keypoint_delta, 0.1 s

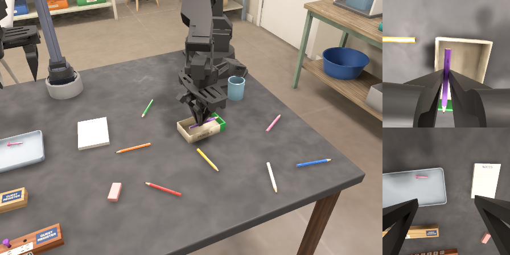R -380 333 577, 2 100 4, 94 -3 35, 66. L 13 467 597, 1 100 0, -50 0 87, 6. Camera 513, -1 63 77, 100 2 0

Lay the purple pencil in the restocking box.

R500500500500500500500500500 L497511506508500486503498496
